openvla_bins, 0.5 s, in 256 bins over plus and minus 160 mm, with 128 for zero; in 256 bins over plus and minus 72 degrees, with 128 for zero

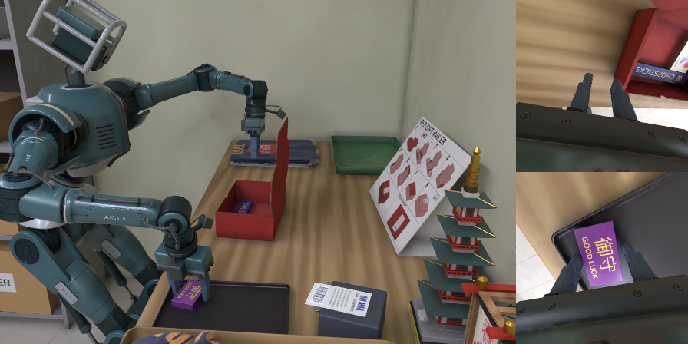R -146 261 1014, 8 85 53, 95 10 -30, 61. L -9 -58 1521, -1 98 21, -16 20 -97, 28. Base. Camera 617, -1 -94 -35

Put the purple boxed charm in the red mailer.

128 128 128 128 128 128 120 128 128 128 128 128 128 65 128 128 128
